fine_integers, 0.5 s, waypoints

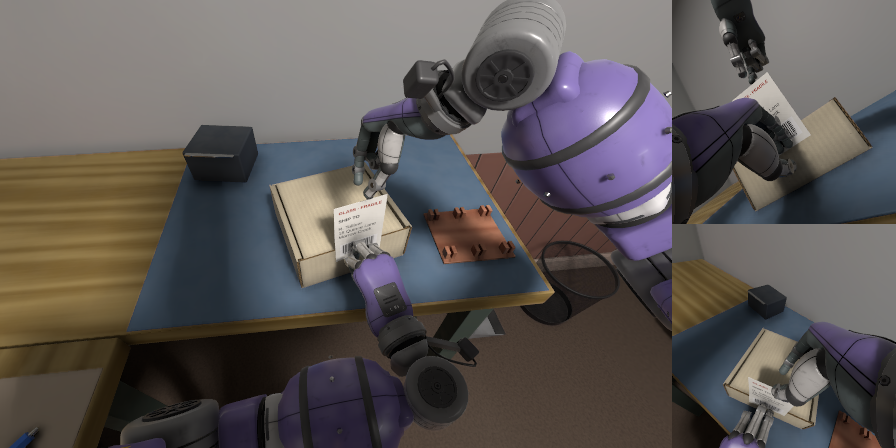R 419 -94 213, -16 30 -94, 96 26 -8, 8, tips 15 30 124, 15 63 125, 6 43 74, -10 40 66. L 387 -96 58, 76 19 -61, -60 -15 -79, 16, tips 15 -31 124, 24 -63 125, 6 -62 125, -10 -40 66. Base. Camera 99 -10 494, 66 -9 -75, -13 -99 0
41942,-9398,21272,-17305,-22238,-2068,773,1504,3041,12403,1544,6280,12528,615,4350,7413,-969,4025,6600,38666,-9575,5833,-18379,14326,-6981,1638,1519,-3113,12443,2356,-6256,12516,632,-6247,12487,-982,-4035,6599,0,0,0

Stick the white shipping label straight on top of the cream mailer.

41216,-9426,18382,-17558,-21942,-2107,789,1503,3030,12405,1519,6335,12536,644,4334,7393,-967,4025,6610,38767,-9562,5847,-18389,14338,-6974,1817,1544,-3086,12443,2405,-6214,12498,633,-6552,12691,-980,-4034,6609,-4,-3,0
